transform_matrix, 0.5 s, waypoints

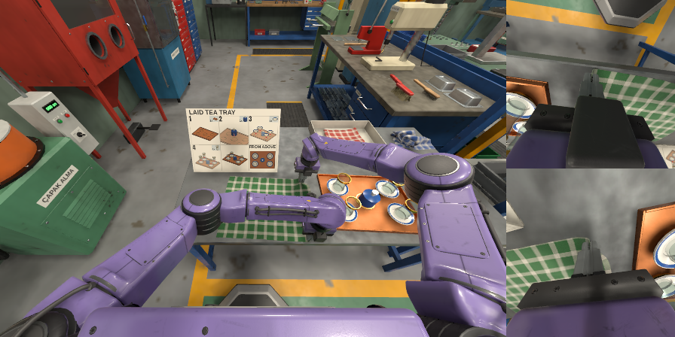R 598 -225 831, 0 0 -100, -6 -100 0, 2. L 338 -209 832, 1 0 -100, 6 100 0, 3. Base. Head 0 50. Camera 128 -1 1466, 64 0 -77, 0 -100 0
right matrix: 0.998 -0.058 0.001 0.598 -0.058 -0.998 0.001 -0.225 0.001 -0.001 -1.000 0.831; gripper: 0.002
left matrix: -0.998 0.060 0.008 0.338 0.060 0.998 -0.004 -0.209 -0.008 -0.004 -1.000 0.832; gripper: 0.003
base: 0.000 0.000 0.000
head: 0.002 0.872

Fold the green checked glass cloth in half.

right matrix: 0.998 -0.059 0.022 0.599 -0.059 -0.998 0.001 -0.185 0.022 -0.003 -1.000 0.906; gripper: 0.004
left matrix: -0.998 0.058 0.006 0.340 0.058 0.998 -0.004 -0.168 -0.007 -0.004 -1.000 0.906; gripper: 0.004
